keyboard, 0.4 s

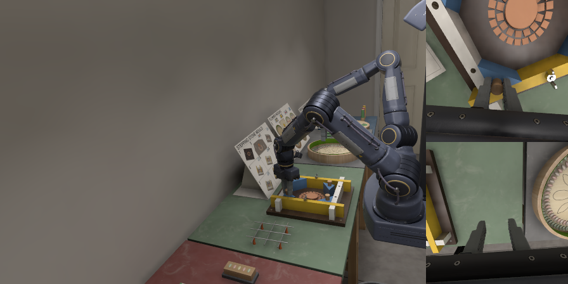R 515 547 1547, 0 100 0, 48 0 88, 36. L 242 659 1222, 0 100 0, 52 0 -85, 18. Base. Camera 1564, -4 30 95, 99 13 0

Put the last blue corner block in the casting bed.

L> f3 z18
